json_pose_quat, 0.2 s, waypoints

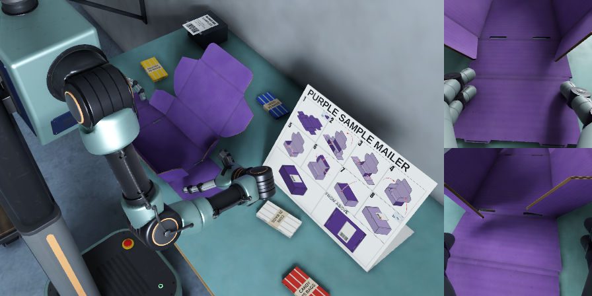R 341 -181 26, -14 84 -53, 99 17 0, 126, tips 0 -85 138, 12 84 141, -12 84 140. L 314 207 21, 5 -79 -61, -100 -1 -7, 105, tips 0 62 145, 12 -60 147, -12 -61 146. Base. Camera -157 -872 1150, 40 50 -77, 77 -63 0
{"right": {"position": [0.341, -0.181, 0.026], "rotation": [0.372, -0.563, -0.668, -0.313], "gripper": 0.126, "thumb": [0.000, -0.085, 0.138], "index": [0.012, 0.084, 0.141], "middle": [-0.012, 0.084, 0.140]}, "left": {"position": [0.314, 0.207, 0.021], "rotation": [0.289, 0.627, -0.640, 0.336], "gripper": 0.105, "thumb": [0.000, 0.062, 0.145], "index": [0.012, -0.060, 0.147], "middle": [-0.012, -0.061, 0.146]}, "base": [0.000, 0.000, 0.000]}

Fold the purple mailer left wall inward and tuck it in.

{"right": {"position": [0.342, -0.180, 0.026], "thumb": [0.000, -0.101, 0.126], "index": [0.012, 0.102, 0.129], "middle": [-0.012, 0.102, 0.128]}, "left": {"position": [0.313, 0.208, 0.013], "rotation": [0.286, 0.630, -0.640, 0.333], "gripper": 0.102, "thumb": [0.000, 0.059, 0.146], "middle": [-0.012, -0.058, 0.148]}}
